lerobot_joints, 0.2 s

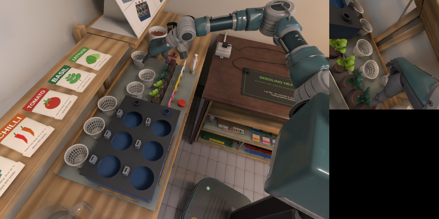R joints 99 61 -110 92 79 -36 -4, 642 -283 147, 21 -20 -96, 80 60 5, 72, tips 15 -12 123, 15 105 124, 6 44 74, -10 40 66, -21 39 60. Torso joints 681. Base. Camera 277 320 731, 26 -53 -81, -87 -50 5
{"j1.pos": 98.9, "j2.pos": 60.6, "j3.pos": -110.2, "j4.pos": 91.6, "j5.pos": 79.0, "j6.pos": -36.4, "j7.pos": -3.9, "grip.pos": 75, "thumb_x.pos": 15.1, "thumb_y.pos": -12.3, "thumb_z.pos": 123.0, "index_x.pos": 15.0, "index_y.pos": 105.5, "index_z.pos": 123.6, "middle_x.pos": 6.3, "middle_y.pos": 43.8, "middle_z.pos": 74.4, "ring_x.pos": -9.8, "ring_y.pos": 40.2, "ring_z.pos": 66.2, "little_x.pos": -21.1, "little_y.pos": 39.3, "little_z.pos": 59.5, "t1.pos": 681.1, "forward.pos": 0.0, "left.pos": 0.0, "turn_left.pos": 0.0}

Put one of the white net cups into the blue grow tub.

{"j1.pos": 95.2, "j2.pos": 56.8, "j3.pos": -109.1, "j4.pos": 82.0, "j5.pos": 83.5, "j6.pos": -30.5, "j7.pos": -19.2, "grip.pos": 75, "thumb_x.pos": 14.9, "thumb_y.pos": -12.0, "thumb_z.pos": 123.1, "index_x.pos": 14.9, "index_y.pos": 105.7, "index_z.pos": 124.1, "middle_x.pos": 6.3, "middle_y.pos": 43.8, "middle_z.pos": 74.3, "ring_x.pos": -9.5, "ring_y.pos": 40.3, "ring_z.pos": 66.0, "little_x.pos": -20.9, "little_y.pos": 39.4, "little_z.pos": 59.5, "t1.pos": 681.1, "forward.pos": -0.2, "left.pos": 0.1, "turn_left.pos": 0.0}
